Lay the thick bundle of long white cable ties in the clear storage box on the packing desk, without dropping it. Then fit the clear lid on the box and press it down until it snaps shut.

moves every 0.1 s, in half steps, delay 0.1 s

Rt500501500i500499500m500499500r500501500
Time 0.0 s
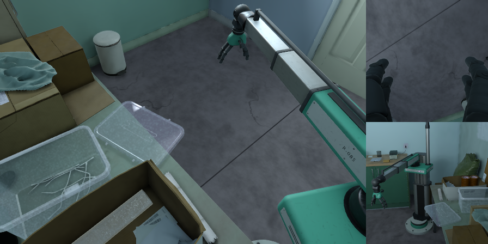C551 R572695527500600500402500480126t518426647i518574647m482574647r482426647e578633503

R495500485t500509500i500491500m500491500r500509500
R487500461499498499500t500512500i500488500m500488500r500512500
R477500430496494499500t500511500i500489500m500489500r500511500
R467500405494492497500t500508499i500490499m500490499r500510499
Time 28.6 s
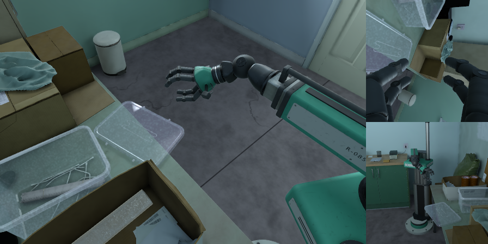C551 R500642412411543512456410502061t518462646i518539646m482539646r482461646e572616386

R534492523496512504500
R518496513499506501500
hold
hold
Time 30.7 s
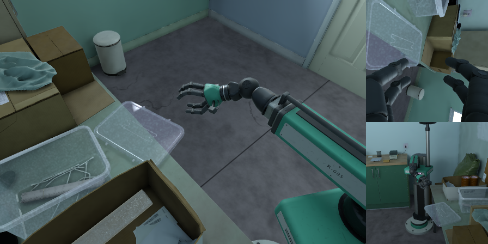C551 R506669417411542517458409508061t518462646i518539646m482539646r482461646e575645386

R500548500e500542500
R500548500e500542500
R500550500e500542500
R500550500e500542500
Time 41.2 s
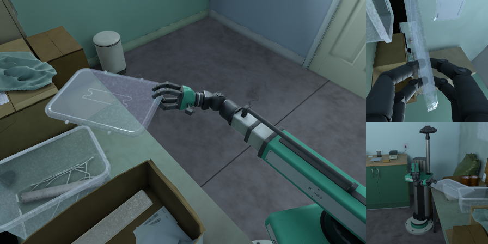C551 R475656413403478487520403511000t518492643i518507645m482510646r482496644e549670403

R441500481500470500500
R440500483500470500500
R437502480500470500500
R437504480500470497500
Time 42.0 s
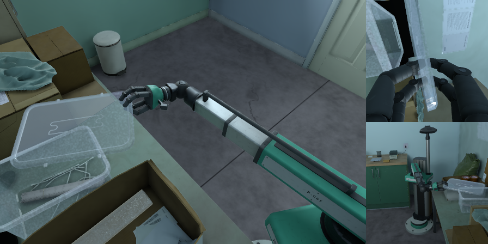C551 R447658403419482444509402519000t518492643i518506645m482510645r482496644e512670421

R425510478500470494500r499522489
R422510475503470494500
R430510476503474494500
R440510480501478493500t501505499m500465473
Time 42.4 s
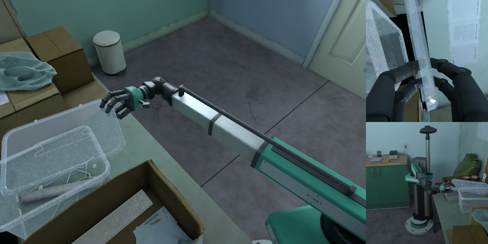C551 R430661397433486427501402519000t518492643i518506645m482509645r482496644e488670426

R454508485501484496500
R467506489501490496500
R481502494500494497500
hold
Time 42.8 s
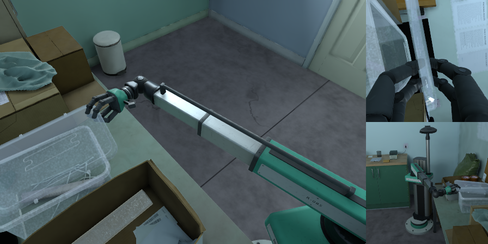C551 R421663394441489420494402517000t519491644i518506645m482509645r482495644e477670428

hold
R500498500
hold
R500500500
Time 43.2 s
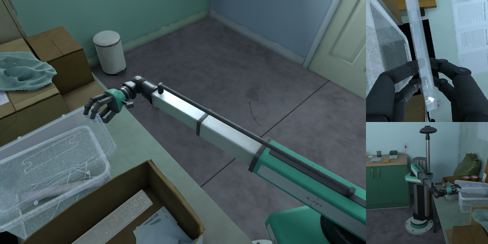C551 R421663394442489419494402517000t519491644i518506645m482509645r482495644e476670428

R503504503501500499500
R503510503506498497500
R500518503507498495500
R499522501510500492500
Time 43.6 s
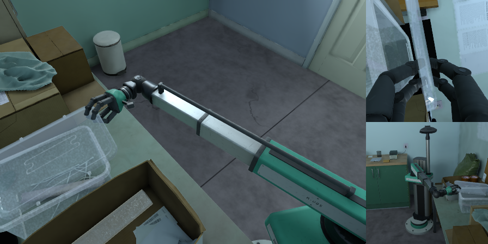C551 R421665394442493419492401514000t519491644i518506645m482509645r482495644e476670429

R501524501510500492500
R504526501511498494500
R504526504513498495500t500507498
R503526503514500497500
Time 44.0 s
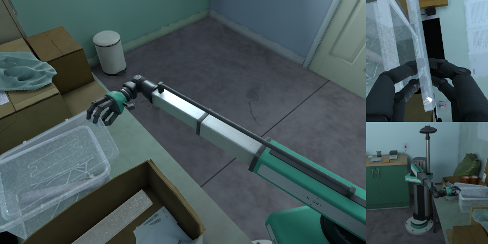C551 R421671394443502418487401506000t519491644i518505645m482509645r482495644e476670429

R504526501514500497500
R504526501513500495500
R501526501513498495500
R501526501513498495500t500510495i500475482m500468476
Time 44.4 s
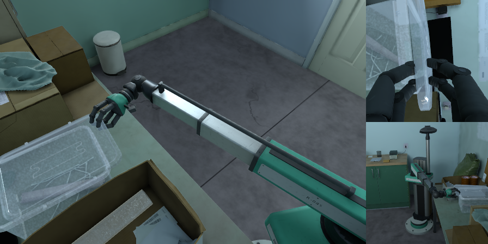C551 R422677395443512419485401497000t518489645i518505644m482508644r482494645e477670429

R501524501513500495500
R503520500511500494500t500513494i500476483m500469477r499525486
R500518500508498494500
R500514500507498495500
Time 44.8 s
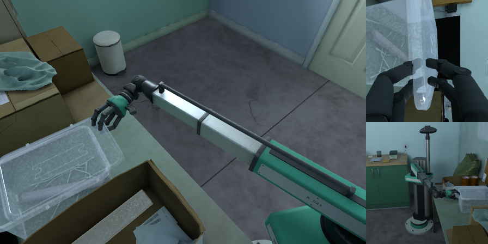C551 R422681395443519420482402489002t518486646i518505643m482508644r482494645e477669429

Ri499476485m500469478
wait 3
R499508499t501516493r499525487
R499508499503500497500
hold
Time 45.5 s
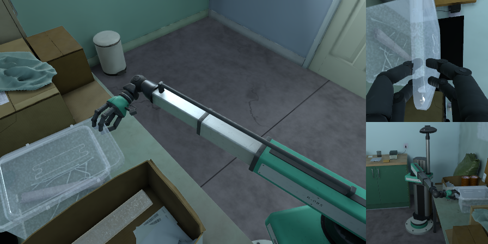C551 R422682395443521420482402488003t519486646i518505643m482508644r482494645e477669428

R497508497501502496500
R497508497
Ri499477486
hold
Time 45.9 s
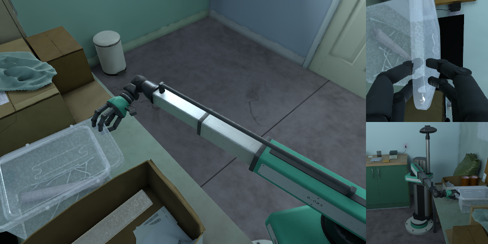C551 R422682395442521421482402488003t519486646i518505643m482508644r482494645e477669428

hold
R499508499501500499500t500508497i500488494m500483491r500513494
Rt500499500i500499500m500499500r500501500
Rt500498500i500501500m500501500r500499500
Rt500498500i500502500m500502500r500497500
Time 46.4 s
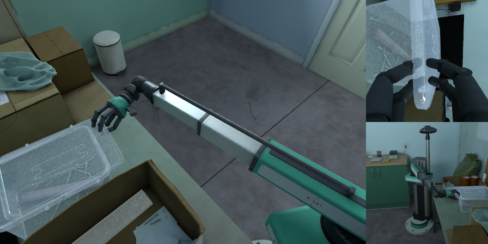C551 R422682395442521421482402488007t519484646i518507644m482510644r482493645e478670428

Rt500498500i500503500m500503500r500497500
Rt500493500i500511501m500509501r500487501
Rt500482500i500523502m500520502r500478501
Rt500475499i500527502m500524501r500474501
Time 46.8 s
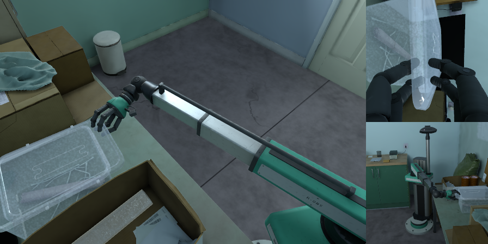C551 R422683395442521421481403487025t519475647i518517645m482519645r482482646e477670428

Rt500477499i500521502m500519501
Rt500493500
Rt500503500r500495500
Rt500506501
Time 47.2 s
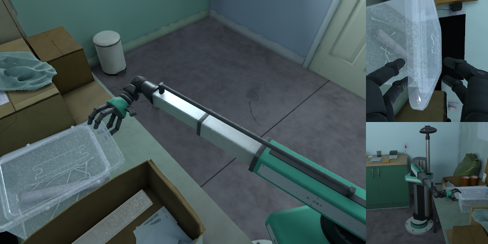C551 R422683395442521421481403487063t519458646i518537647m482537646r482463646e477670428

Ri500501500
Rt500502500
hold
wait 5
R510498507501504501500
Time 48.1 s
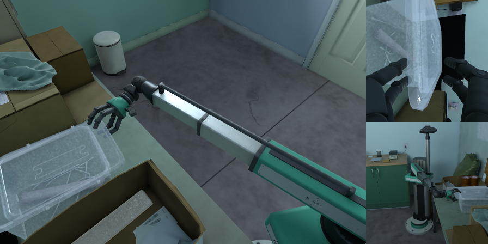C551 R422683395442521421481403487059t519462646i518538647m482537646r482462646e477670428

R523498513502508504500
R540496518503514506500
R548496519505518507500
R551492506503520508500
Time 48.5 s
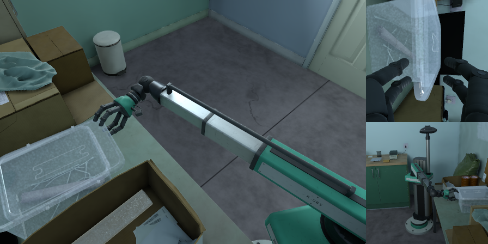C551 R430682398434520428484402487059t519462646i518538647m482537646r482462646e489670427

R549490491500522508500
R543486471499522507500
R532484459496520507500
R524486459496516504500
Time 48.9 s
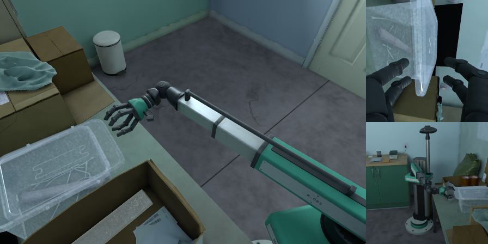C551 R439679393422515439488401490059t519462646i518538647m482537646r482462646e506670415

R520488467496512504500
R514492475497508503500
R509494481499506501500
R504496490499504501500
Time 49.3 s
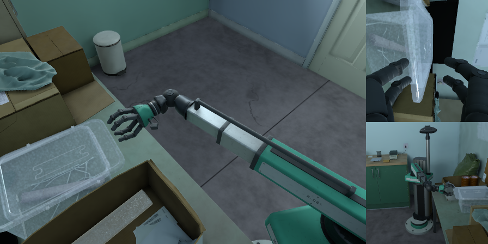C551 R442677388417512445490401493059t519462646i518538647m482537646r482462646e512670406

hold
R500500500
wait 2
R496500496
R488500492
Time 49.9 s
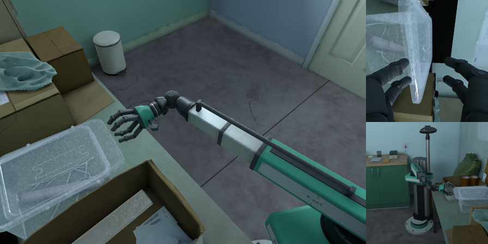C551 R442677387417512445490401494059t519462646i518538647m482537646r482462646e512670405

R480500487
R475500483
R474500481
R474500481
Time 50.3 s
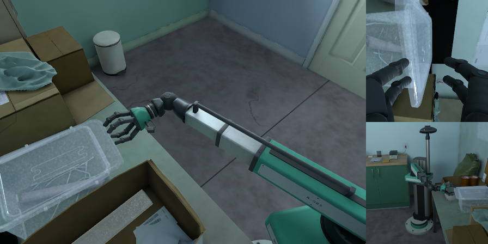C551 R437677384417512445490401494059t519462646i518538647m482537646r482462646e508670402

R474500481
R474500481
R477500484
R481500485
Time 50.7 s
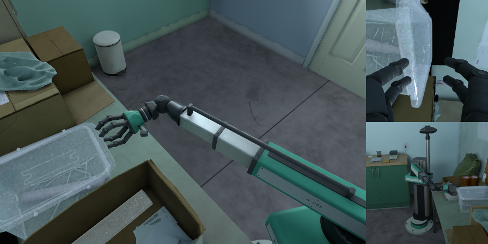C551 R432677380417512445490401494059t519462646i518538647m482537646r482462646e502670399

R487500491
R491498495
R496500496
R500500500
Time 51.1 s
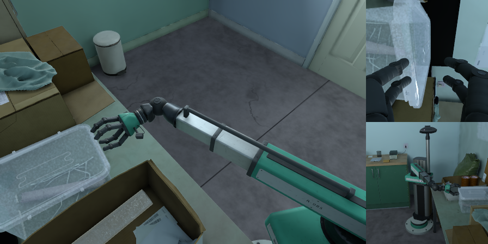C551 R429677378417512445490401494059t519462646i518538647m482537646r482462646e500670397

R513500509
R523500516
R519500512
R506500503
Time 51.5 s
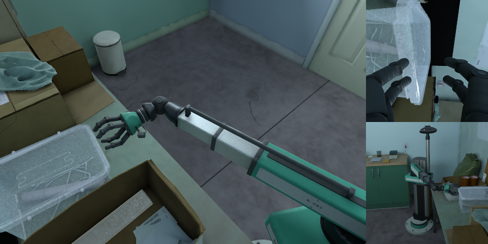C551 R432677380417512445490401494059t519462646i518538647m482537646r482462646e504670399

hold
hold
R500498500
R500490500e501490499
R500478500e501476499
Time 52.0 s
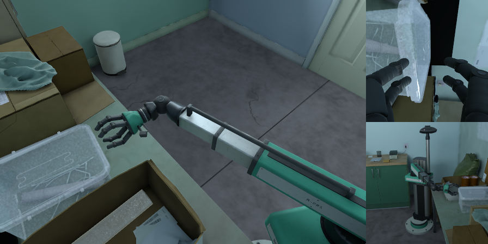C551 R432676380417512445490401494059t519462646i518538647m482537646r482462646e504669399

R500466500e501466499
R500458500e501460499
R500448500e501458499
R500444500e501456499
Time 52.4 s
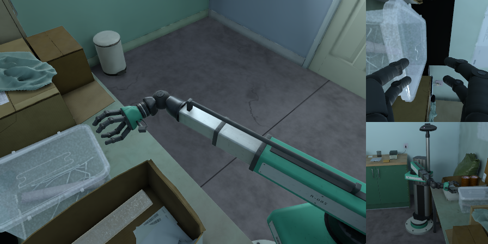C551 R432667380417511445491401494059t519462646i518538647m482537646r482462646e504660399

R500446500e501458499
R500452500e501458499
R500452500e501458499
R500452500e501458499
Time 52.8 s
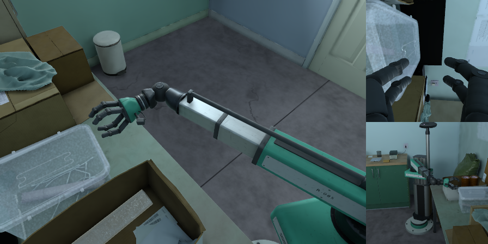C551 R432656380417510445491401495059t519462646i518538647m482537646r482462646e504650399

R500452500e501458499
R500452500e501458499
R500452500e501458499
R500452500e501458499
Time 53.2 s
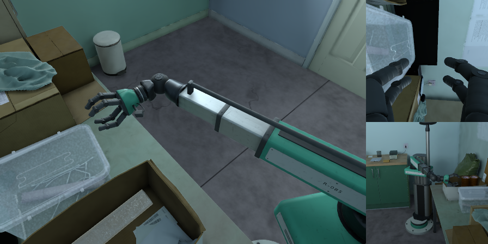C551 R432646380417510445491401495059t519462646i518538647m482537646r482462646e504640399

R500452500e501458499
R500452500e501458499
R500452500e501458499
R500452500e501458499
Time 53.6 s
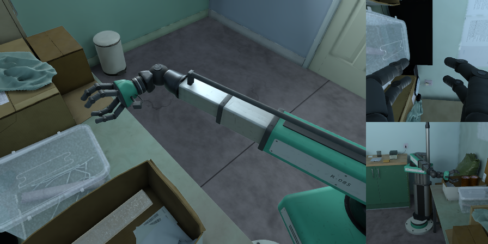C551 R432636380417510445491401495059t519462646i518538647m482537646r482462646e504630399

R500458500e501458499
R500468500e500460497
R500480500e500476497
hold
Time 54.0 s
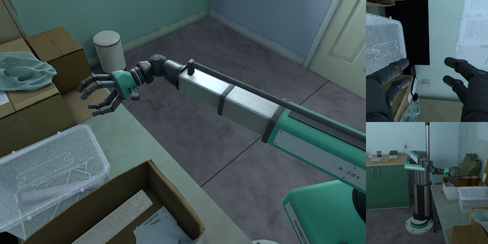C551 R432629380417512445490401494059t519462646i518538647m482537646r482462646e504622399

R500500500
hold
hold
R490510491495500490500t500495500i500505500m500506500r500495500
R478520477489500479500t500486500i500514500m500514500r500487500
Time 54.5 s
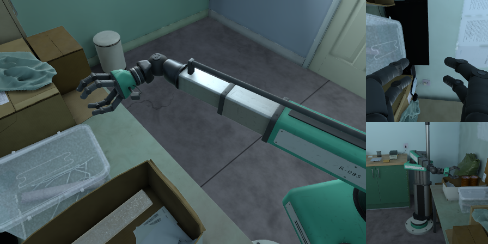C551 R432630380417512445489401494059t519462646i518538647m482538646r482462646e503622399

R466532466483502468500t500479500i500521500m500521500r500479500
R459542459478504459500i500521500m500521500r500479500
R454544458477506454500t500487500m500514500
R453544460477508454500t500493500
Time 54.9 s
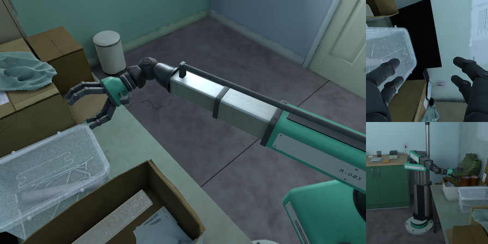C551 R424638372421525444464407509101t519442646i518559647m482559647r482441647e492622392

R454546461477510454500
R456546465478512456500
R456544468480516454500t499500500
R456542468481518456500t500501500
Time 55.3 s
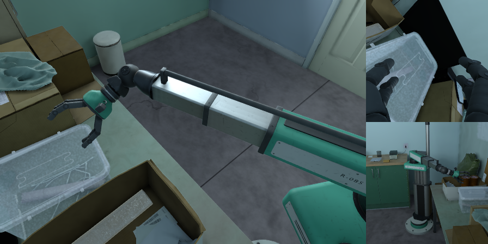C551 R414648364428542444436428528110t519436647i518563647m482563647r482437647e479622385

R455542469482522457500
R455540472484524455500
R454540477484526458500
R452538478485530460500
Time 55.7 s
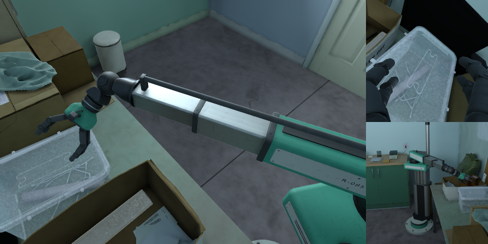C551 R404657357436558449423457548109t519437646i518563647m482563647r482437647e465622378

R452536481487532461500
R453534484488534462500
R451532485491538465500
R451530488491538468500
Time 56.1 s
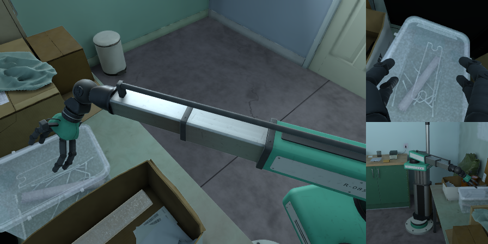C551 R394666353444571458430485570109t519437646i518563647m482563647r482437647e450622369

R460522490493532475500
R471516496496522483500
R487508496500512492500
R496502499500504497500
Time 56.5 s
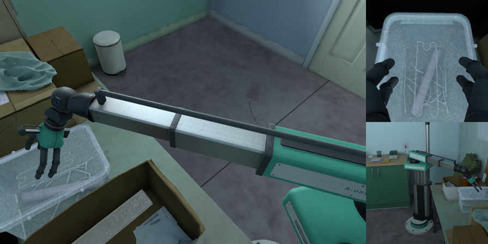C551 R386670352448579466445499583109t519437646i518563647m482563647r482437647e442622365

hold
hold
R501508499503500494500
R501516496506500487500
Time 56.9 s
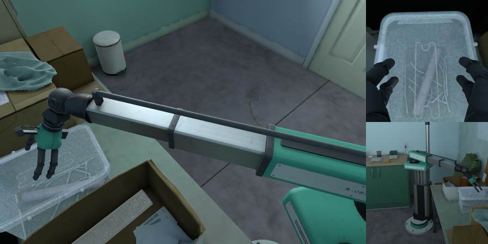C551 R386671352449579467445500584109t519437646i518563647m482563647r482437647e441622364

R500526497512498481500
R499530499516498477500
R499530499517500475500
R497528497516500474500
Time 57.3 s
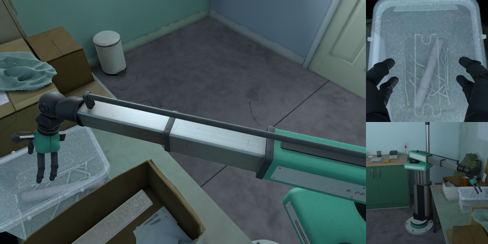C551 R386677351462589475445500583109t519437646i518563647m482563647r482437647e433622359

R499524499517500472500
R497526500518500471500
R494528503519500474500m500496502
R490508505495500506500m500491503r500502503
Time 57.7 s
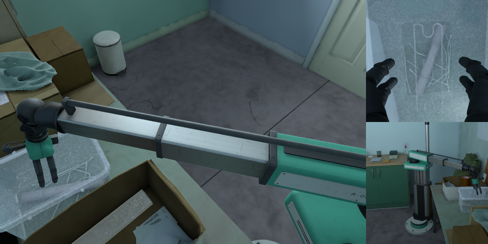C551 R387680350481597487445500583109t519437646i518563647m482571643r482435643e420622353

R490504505487500518500m500487505r500505505
Rm500486505r500508505
R490506499m500486506r500510506
Rm500484506r500511506
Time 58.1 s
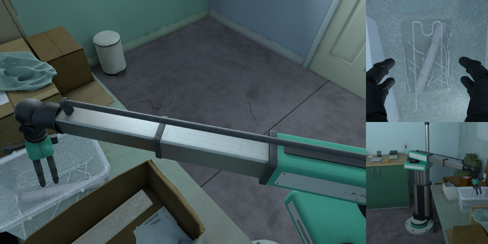C551 R387680351478596485445501583109t519437646i518563647m482570643r482431644e423622355

R490512502501500499500m500482506r500512505
R490512502m500481506r500513505
R490512502497500503500m500480506r500515505
R493508505492500512500m500478507r500516506
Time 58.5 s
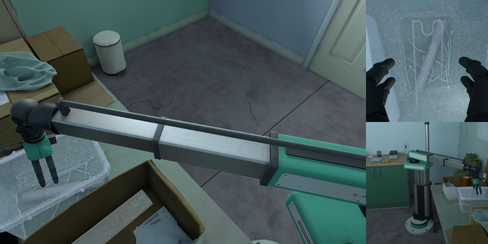C551 R387680351481597487445501583109t519437646i518563647m482570644r482432645e421621354

R494504503488500519500m500476507r500517506
R496500502487500520500m500475507r500518506
R496498502488498519500m500474506r500520505
R494494500488498519500m500473506r500521505
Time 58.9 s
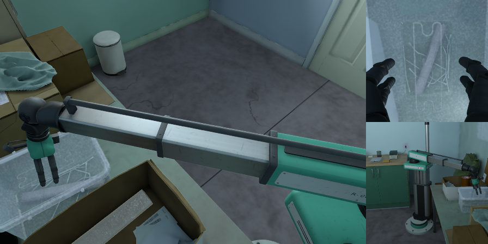C551 R387679351473595482445500583109t519437646i518563647m482569645r482431646e428622357

R494490500487498518500m500472505r500522504
Rm500472505r500523505
Rm500475503r500520503
R494498497496500504500
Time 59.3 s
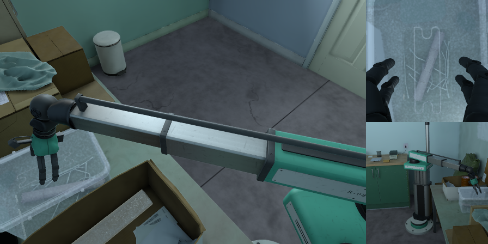C551 R387678352466591477444500583109t519437646i518563647m482558649r482441649e432622359

R492490500491500513500m500483501r500512501
R492478500483500522500m500488500r500509500
R496466502481502526500m500501499r500500499
R500460503483502528500m500516498r500488498
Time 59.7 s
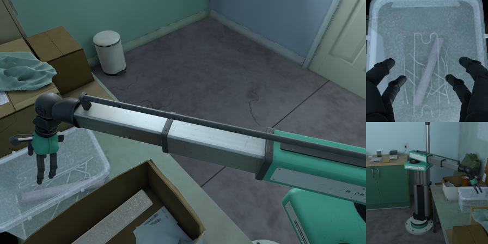C551 R385675351456585470444500583109t519438647i518563647m482541650r482453650e438622363

R499472501489502517500m500519497r500486497
R499490501495500506500m500516498r500488498
Rm500509498
hold
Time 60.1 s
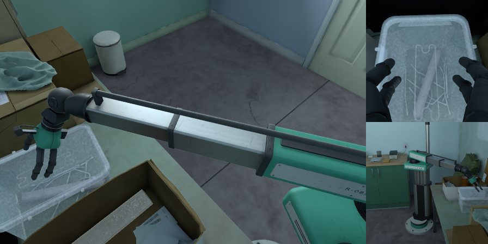C551 R385670352448578465445500583109t519438647i518563647m482560647r482440647e441622366

hold
hold
R517494511499502504500t500494500i500505500m500506500r500494500
R538486524495502509500t500491501i500511500m500512500r500488500
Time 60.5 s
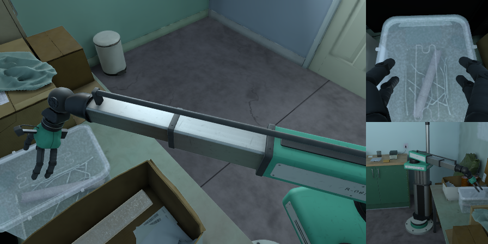C551 R386669353446577465445500584111t519436647i518564647m482564647r482437647e443622366

R561478534492504512500
R573476542492506515500t500495500
R580478549494506513500t500497499m500501500
R580484552495508509500
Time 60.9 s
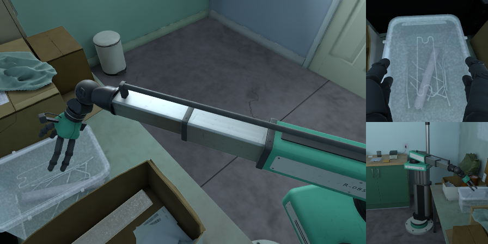C551 R401664362438569463449499586126t519428647i518574647m482574647r482426647e463622375

R580490552496508504500
R582492550497508503500
R580494552499510504500
R580496552500510503500
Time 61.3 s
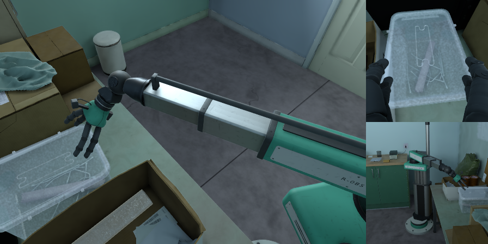C551 R419662373433566466455500589126t519427646i518574647m482574647r482426647e483622383

R579498550499510501500
R576498550499510501500
R569498544500508500500
R557500536500506500500
